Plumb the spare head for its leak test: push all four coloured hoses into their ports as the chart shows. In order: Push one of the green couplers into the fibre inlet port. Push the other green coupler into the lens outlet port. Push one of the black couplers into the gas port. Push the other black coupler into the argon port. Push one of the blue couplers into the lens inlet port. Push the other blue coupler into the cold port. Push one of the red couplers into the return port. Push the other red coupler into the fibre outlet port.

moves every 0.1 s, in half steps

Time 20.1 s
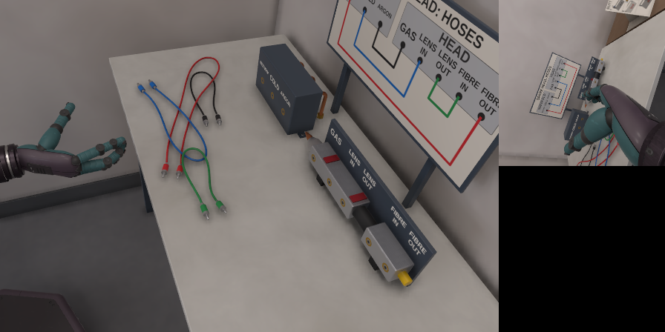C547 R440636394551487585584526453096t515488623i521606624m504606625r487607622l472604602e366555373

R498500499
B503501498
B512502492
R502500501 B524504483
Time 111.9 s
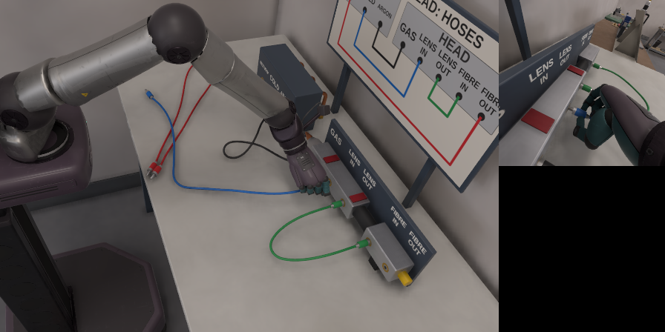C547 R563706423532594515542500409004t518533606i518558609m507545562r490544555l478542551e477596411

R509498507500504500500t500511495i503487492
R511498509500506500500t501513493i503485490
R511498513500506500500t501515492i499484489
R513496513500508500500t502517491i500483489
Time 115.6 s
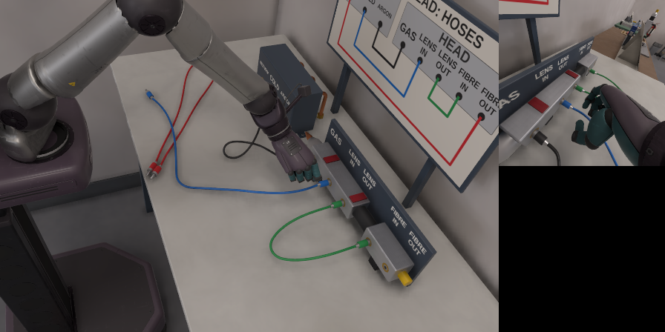C547 R550693427531593520556499417015t517526606i517568608m506543574r490540566l479539560e467582409

R393476574505460494500
R392482578507458495500
R392484578507458495500
R392488578509458495500
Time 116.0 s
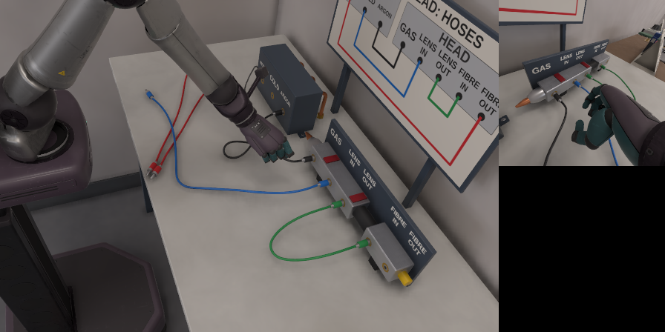C547 R531690441528591531575499433015t517526606i517568608m506543574r490540566l479539560e457572411

R392492578509458495500e468476484
R392494578509456495500
R393496576508456497500
R394498579508456497500
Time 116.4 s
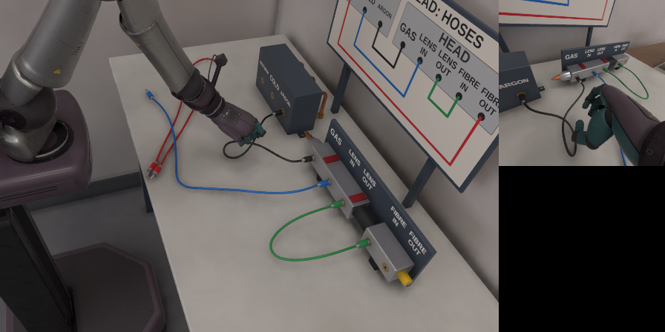C547 R512689455521588542589500455015t517526606i517568608m506543574r490540566l479539560e451568409

R394500579508458497500
R394500579508458497500
R394500579510458497500
R394500579510456499500e517514490
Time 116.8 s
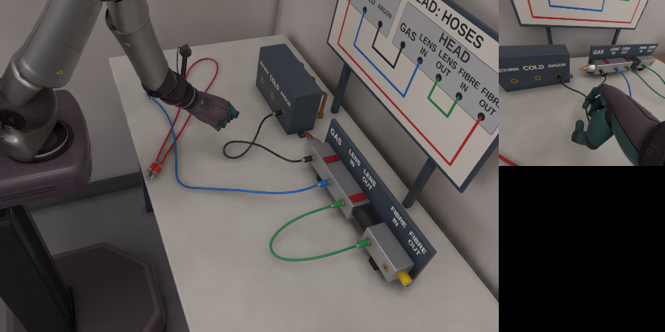C547 R493689469511586550598500479015t517526606i517568608m506543574r490540566l479539560e451568408

R394502579510456499500
R396504579510458499500
R396510579510458499500
R396514579510458501500
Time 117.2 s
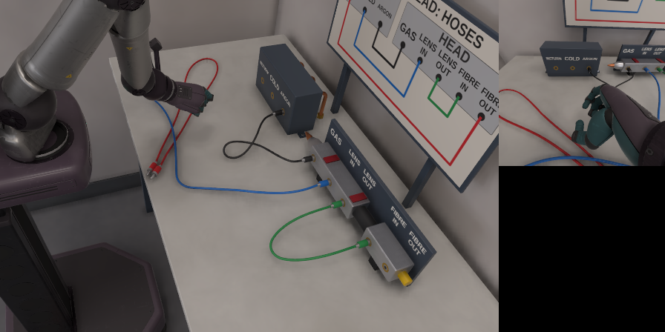C547 R474690484497583556600500505015t517526606i517568608m506543574r490540566l479539560e456572409

R396520579510456503500
R398524579510456503500
R399530577510458503500
R401536575510458503500
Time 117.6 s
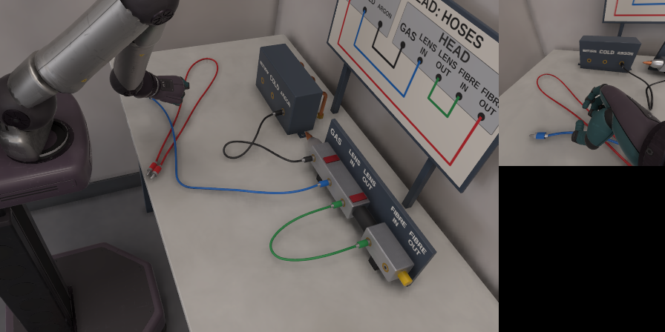C547 R456695498481580557595500531015t517526606i517568608m506543574r490540566l479539560e466581416

R411546570510458503500e567592550
R425556562510460503500
R449558544508468503500
R469554527506476503500
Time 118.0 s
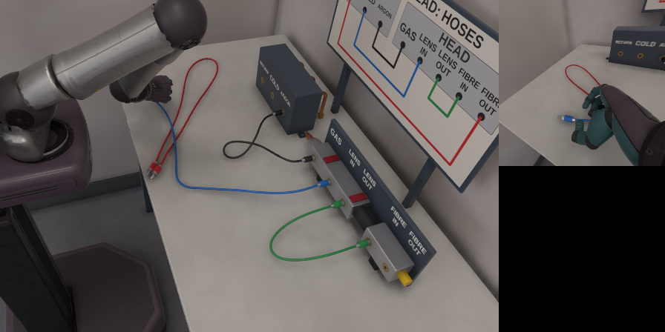C547 R443704508467577555586500551015t517526606i517568608m506543574r490540566l479539560e476597425

R486536513504486502500
R496518504
R498504498500498500500
hold
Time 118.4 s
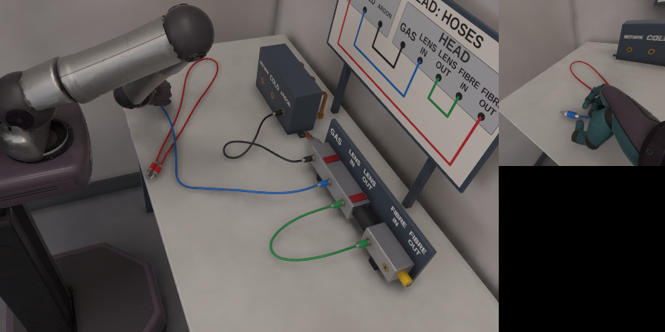C547 R442708509464576554583500555015t517526606i517568608m506543574r490540566l479539560e480603426

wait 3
R500498498
hold
R502498498
hold
hold
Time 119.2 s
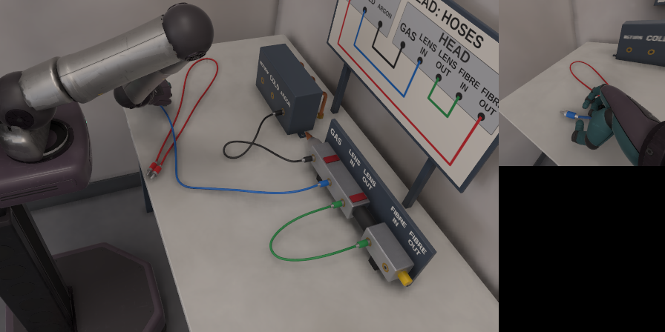C547 R442708509464576554583500555015t517526606i517568608m506543574r490540566l479539560e479603425

R498498498
hold
R498500502498500498500
R497504510493498495500
R494510517487498490500
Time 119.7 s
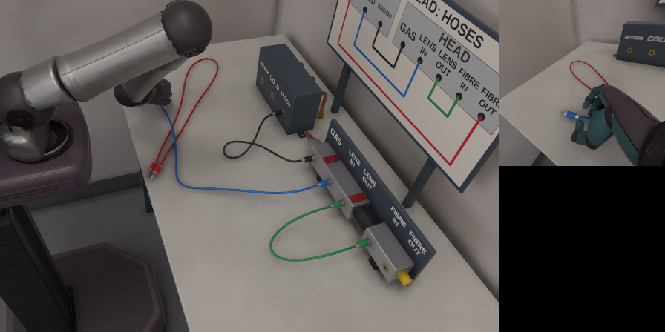C547 R442708510465578552583500556015t517526606i517568608m506543574r490540566l479539560e479602427

R491514525481498486500
R489520529479498486500
R488528531479498486500
R489534525485498490500
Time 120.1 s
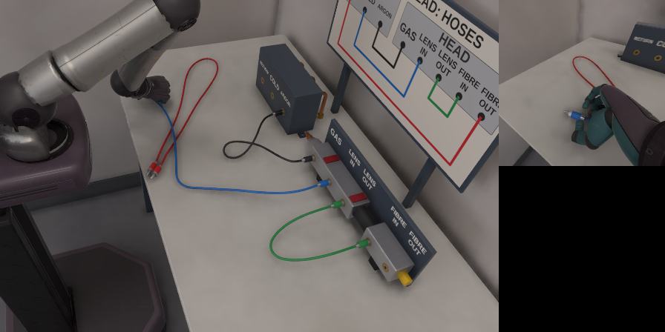C547 R440713515471586542582500557015t517526606i517568608m506543574r490540566l479539560e472598441

R492534517491498493500
R495526507
hold
hold
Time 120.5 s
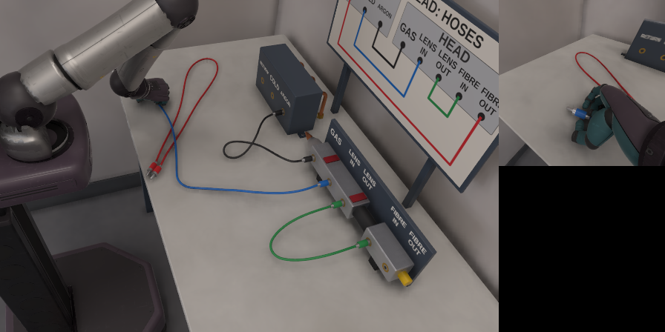C547 R440717517473588539582500557015t517526606i517568608m506543574r490540566l479539560e471600448

R498500498
hold
hold
hold
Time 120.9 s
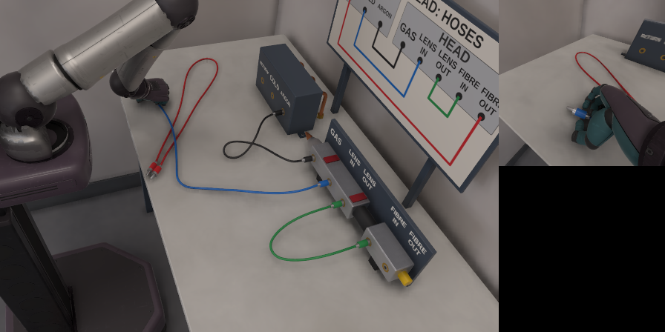C547 R440717517473588539582500557015t517526606i517568608m506543574r490540566l479539560e471601448

hold
R498500498t500505500i500495500
R498502500
Ri501495500
R500502500i501495500
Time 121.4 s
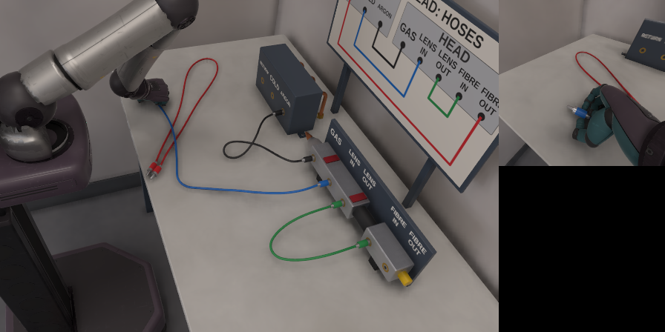C547 R440718517473588539582500557008t517531606i518563608m506543574r490540566l479539560e471601448

Rt500501500i501495500
Rt500502500i500495500
Rt500501500i500499499
Rt501505498i501494497m500500499r500500499l500500499
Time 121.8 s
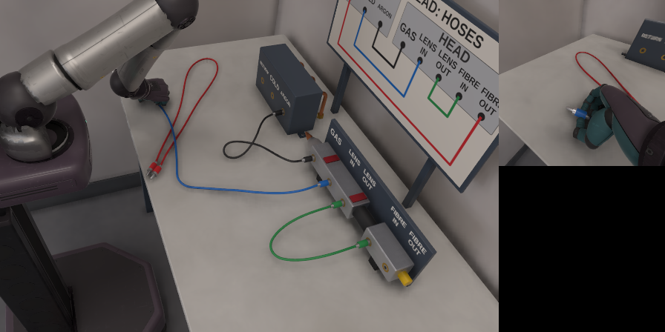C547 R440718517473588539582500557005t518532606i518560608m506543574r490540566l479539560e471601448

Rt501511495i502489494m500500497r500500497l500500497
Rt501512494i502487493l501500497
Rt500508497i501491496m500500497r500500497
Rt500506498i501493497m500500497r500500497l501501498
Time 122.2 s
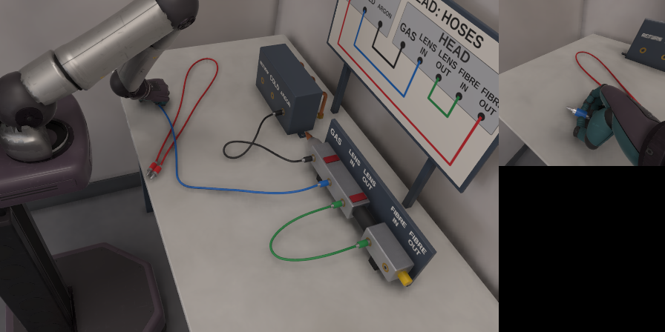C547 R440718517473588539582500557003t518533606i518558607m506543570r490540563l479539557e471601449

R498494498m500500497r500500497l500500498
R498488498t501508496i502491496m500500497r500500497l500500498
R498476500t501507497i502492497m500500497r500500497l500500498
R496468502m500500497l500501498
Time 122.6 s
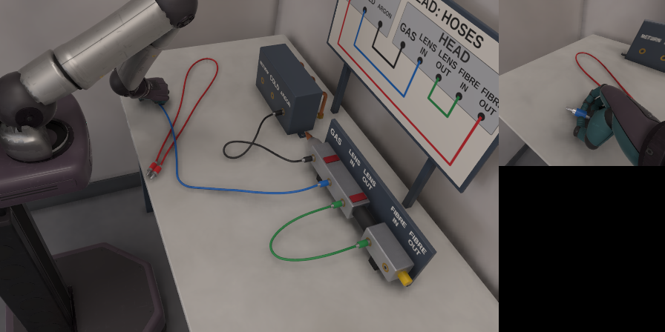C547 R440716517473588539582500557003t518533606i519559608m506543566r490540559l479540554e470599448

R496472502i501492496m500500497r500501498l500501498
Rm500501498r500501498l500501498
R498494500
hold
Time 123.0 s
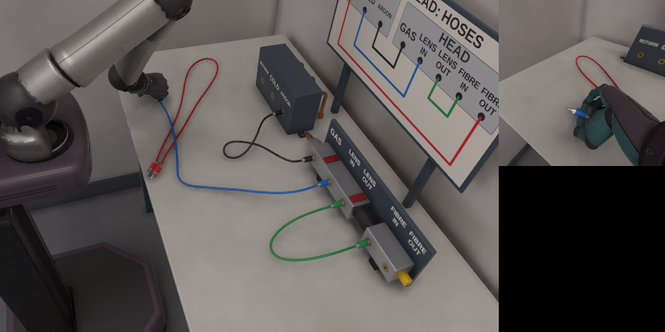C547 R439713518473588539582500557003t518533606i519559609m506544563r491541557l478541551e468596447

Rm500501499r499501499l500501499
R500496498500502500500i501491495
R504488498502510502500t500508496r499502499
R508474499506518503500
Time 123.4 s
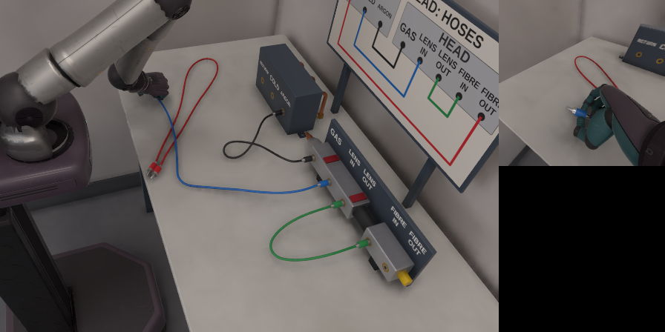C547 R440712518473587541584500555004t517533606i518559609m506545563r490542556l478542551e468595447

R514458502509528505500
R522448502511536505500
R532446502513542506500
R544450501515542506500e496484479
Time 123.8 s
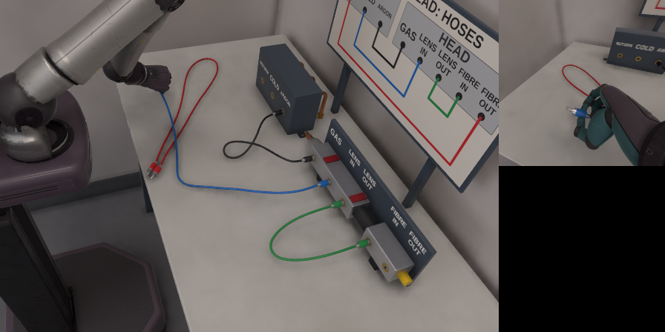C547 R444703519481583552594500535004t517533606i518559609m506545563r490543556l478542551e466591446

R563460499519542506500
R579468497522542504500
R589474494520542502500
R589478494520542500500
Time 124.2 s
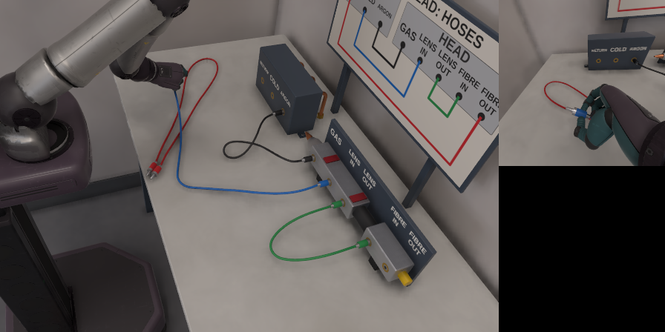C547 R459698520493576565599500510004t517533606i518559609m506545563r490543556l478542551e468591440

R585484492516544500500
R580488489514544500500
R574492486510546499500
R570494486506546499500
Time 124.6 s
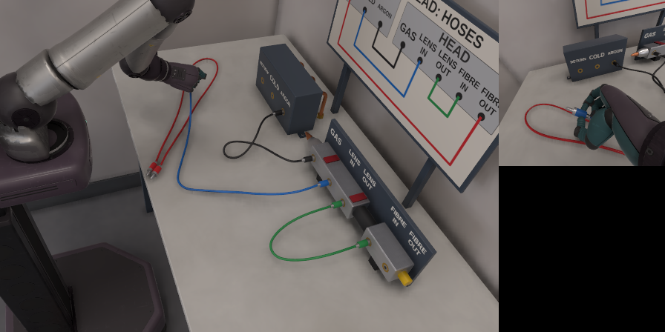C547 R474696518512571570599500483004t517533606i518559609m506545563r490543556l478542551e470593439

R566496483504546498500e507518513
R564498483502546498500
R560502483502548498500
R560502483500548500500
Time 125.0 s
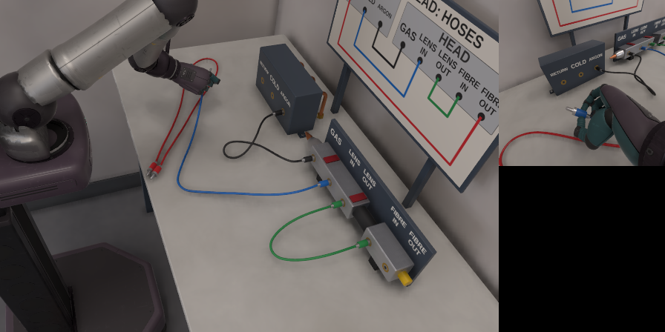C547 R486696516532569565590500456004t517533606i518559609m506545563r490543556l478542551e471596442

R558504482500548500500t501509496i502489494
R561504481498546500500t501508496i502490494
R563506479498546502500i502491495
R565510477496546504500
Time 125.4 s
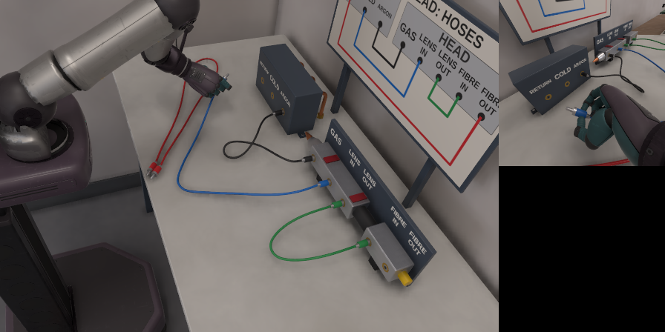C547 R498697512548570553574500433004t517534606i518559609m506545563r490543556l478542551e472599445

R567514475493546507500
R570522472491542511500
R574530470486536519500e521542496
R576536470483530526500
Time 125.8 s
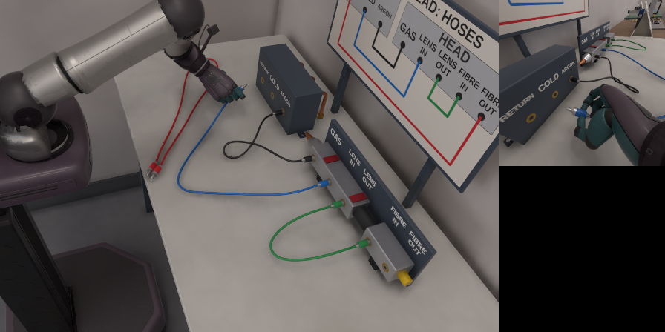C547 R511702508553577535555500417003t517534606i519559609m506545563r490543556l478542551e474605446

R576530483483526528500
R571520498485522528500
R559510509487516523500
R545504511492510517500
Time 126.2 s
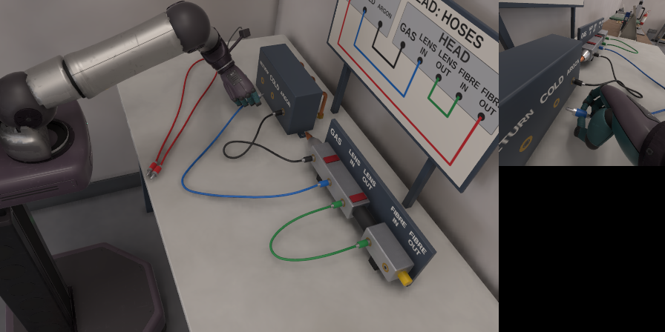C547 R523706507543588521544500410003t517534606i519559609m506545563r490543556l478542551e477613447

R525500507497506510500
R512498501
hold
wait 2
R504500496
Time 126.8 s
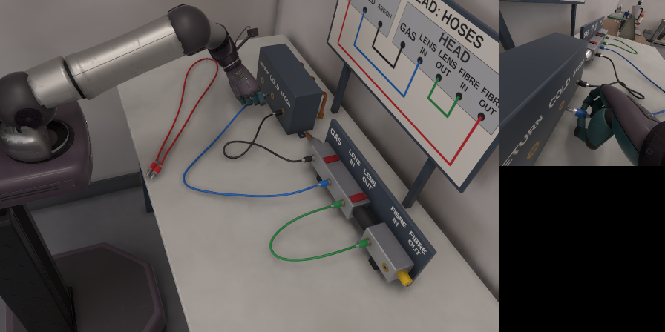C547 R525706508541589519542500409003t517534606i519559609m506545563r490543556l478542551e477615448

R511500495
R515500496
R514498500
R510498501
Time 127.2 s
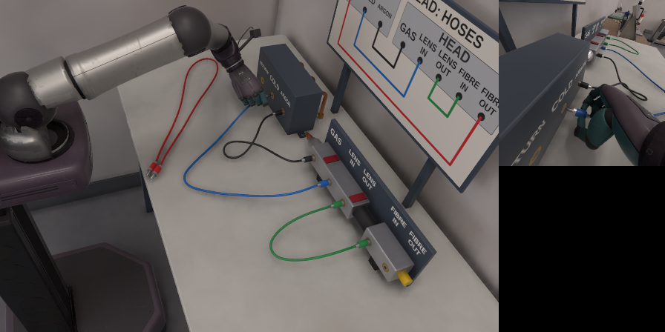C547 R528706508541589519542500409003t517534606i519559609m506545563r490543556l478542551e477616448

R508498501
R506498501498504502500
R504498502498506504500
R502498502498506504500
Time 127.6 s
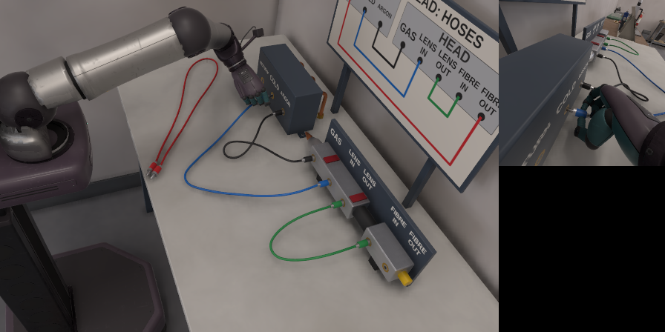C547 R529706508540590518541500409003t517534606i519559609m506545563r490543556l478542551e477617449

hold
Ri502490494
Rt502510495i502488493
Rt502512494i502486492
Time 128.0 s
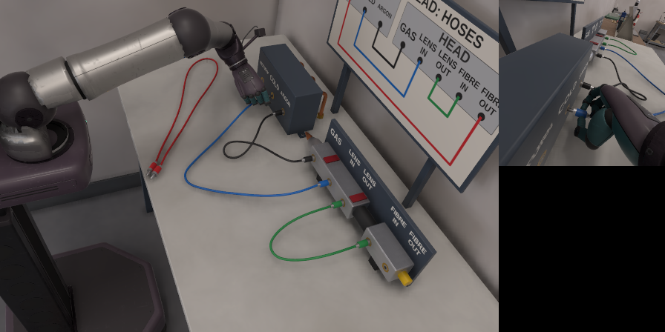C547 R529706508540590517539500408003t517534606i519559608m506545563r490543556l478542551e477618450

R500496500500502500500t503514493i503484490
R500494502500508504500t503516492i503483489
R502494504499512506500t503516491i503482488
R502494504499514506500
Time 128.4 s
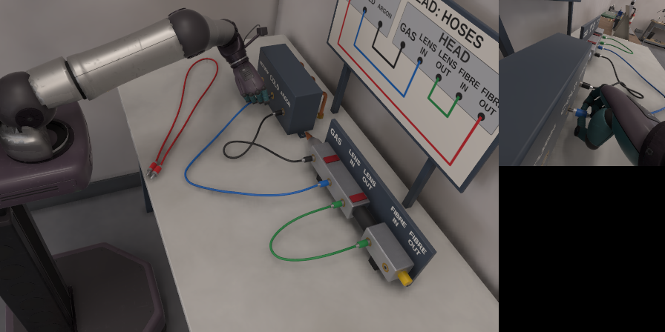C547 R529706509538591514535500406003t517534605i518558608m506545563r490543556l478542551e476619451

R504496504497514506500t503517491
R506496503
R510498503500506502500
R512498503500504500500
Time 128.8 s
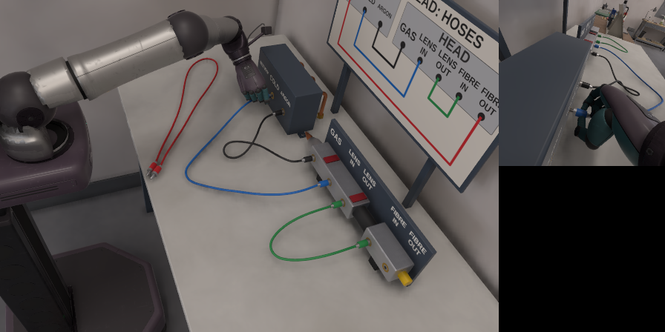C547 R530706510537592511530500404003t517534605i518558608m506545563r490543556l478542551e476622454

R512498503500506500500
R514496504500508498500
R516496504500510498500
R517496506500512498500
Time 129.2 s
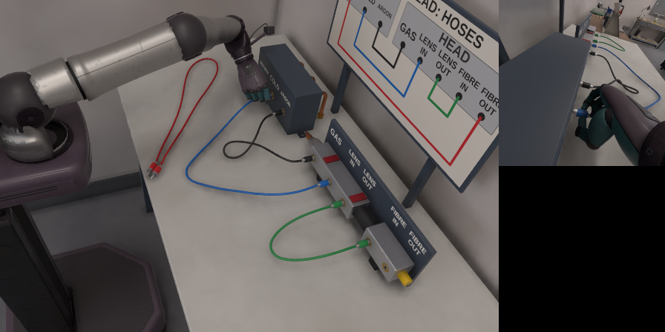C547 R531706510538592509525500403002t515535605i518559608m506545563r490543556l478542551e475624456

R519496506500510500500
R518496504500508500500
hold
hold
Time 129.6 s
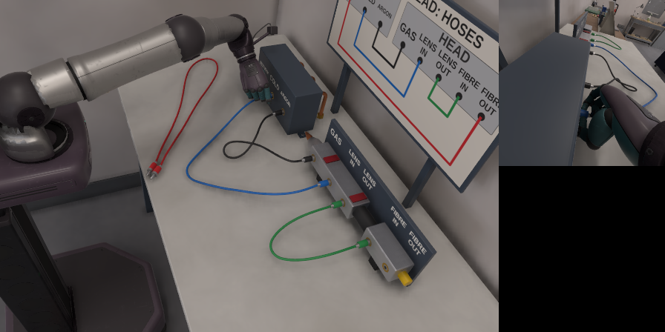C547 R532706511538592507520499402002t514535605i518559608m506545563r490543556l478542551e474626458

hold
R502496498500488498500
R495496493500478498500
R489496491500472500500
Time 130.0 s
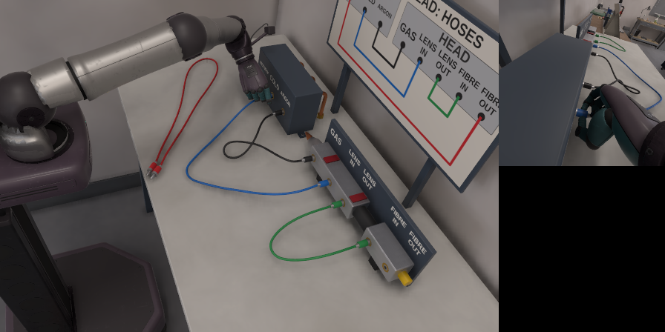C547 R532706510538592511528499404002t516535605i518559608m506545563r490543556l478542551e475624456

R487496490500476502500
R487496492500484502500
hold
R491496495
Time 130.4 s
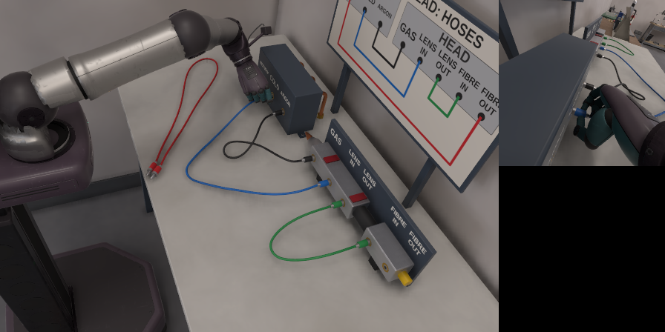C547 R531706510537592514536500407003t518534606i518558608m506545563r490543556l478542551e476620452

hold
hold
R494498495t501509496i502490495
R498498498t499500500i500499500
Rt500498500i500502500
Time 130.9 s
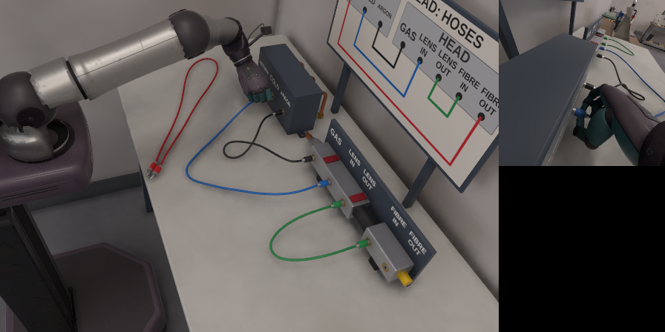C547 R531706510536592514536500407005t518533607i519560609m506545563r490543556l478542551e476620452

R500500498t500496500i499504499
Rt499493498i499509498m500499503r500499502l500499501
Rt499492500i499509498m500499506r501497503l501497503
Rt499497500i499504499r500498506l500499504
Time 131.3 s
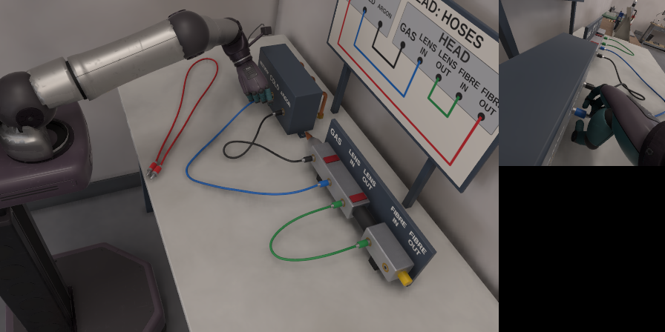C547 R531706510536592514536500407017t518525606i517569607m506544567r490541558l478540553e476621453

Rm500500506r500499504l500499503
Ri500499501m500500506l501499506
Rr500500502
Rr500500502
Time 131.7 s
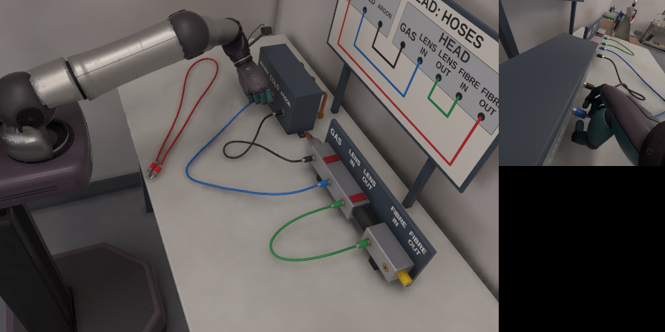C547 R531706510536592514536499407015t517526606i517568608m506544573r490540563l479539559e476621453

R496494498t499494501i499506500m500500501r500500502
R487476492t498487507i498517509r500500502
R472454485500502498500t498484514i498517516r500500502
R449434470502514498500t499485515r500500502
